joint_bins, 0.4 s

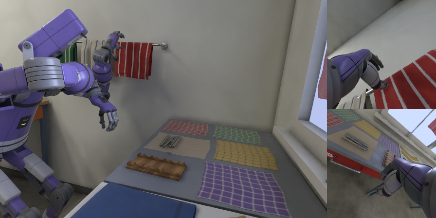R joints 141 11 -94 120 -111 99 -62, 441 54 874, 0 0 -100, 99 -17 0, 30, tips 15 24 124, 20 69 125, 4 69 125, -12 70 121. L joints 48 67 48 143 -25 -87 14, 252 543 1275, 6 100 0, -5 1 -100, 45, tips 15 -16 124, 21 -77 125, 4 -77 126, -13 -77 121. Torso joints 261. Base. Camera 899 -728 1157, -26 94 -21, 96 27 6

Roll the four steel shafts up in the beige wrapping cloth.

128 128 128 128 128 128 128 80 128 128 128 128 128 128 128 128 128 128 128 128 154 137 83 122 192 145 125 120 128 128 128 128 128 128 128 128 128 128 128 128 128 128 128 128
